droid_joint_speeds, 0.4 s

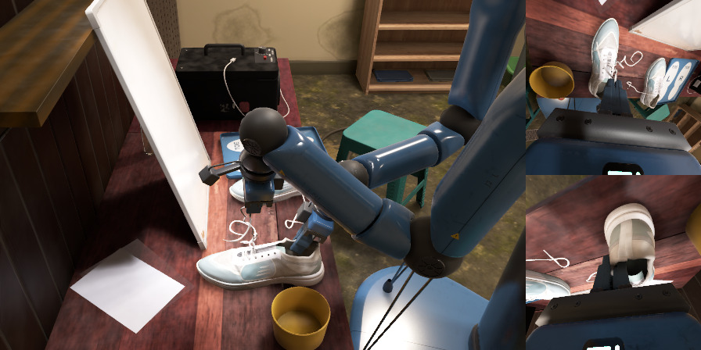R joints -44 -7 97 -15 -70 40, 395 14 57, 42 6 -91, -12 99 1, 8. L joints -6 7 117 17 -112 -145, 474 112 240, 15 -29 -95, 33 -89 32, 1. Torso joints 497. Base. Camera 293 772 825, 19 -78 -60, -97 -25 1

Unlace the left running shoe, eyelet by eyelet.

[0.00, 0.00, 0.00, 0.00, 0.00, 0.00, 1.00, 0.29, 0.12, -0.46, -0.25, -0.01, -0.52, 1.00, 0.000, 0.000, 0.000, 0.000]
